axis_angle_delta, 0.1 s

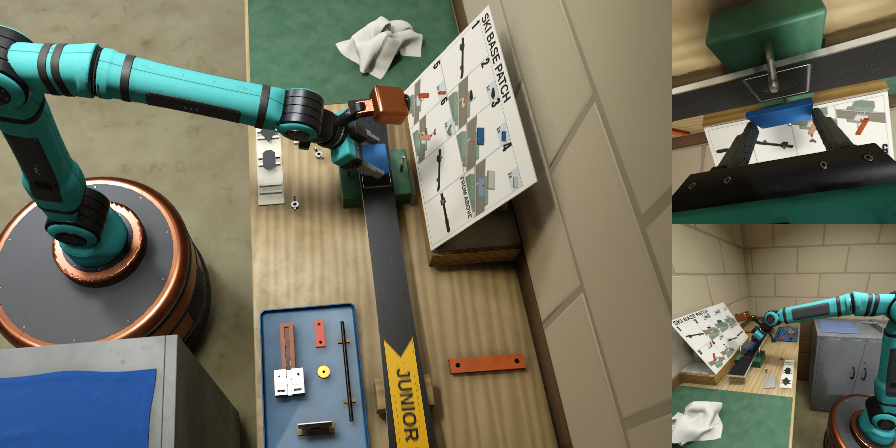R 632 -523 124, 56 -39 -73, 57 82 -1, 75. Base. Camera 98 -1034 1247, 29 35 -89, 77 -64 0

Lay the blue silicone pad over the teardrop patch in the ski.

position: 0.5 0.1 -2.4; rotation: 0.23 -0.67 -0.71 0.4; gripper: 6.6
base: 0.0 0.0 0.0
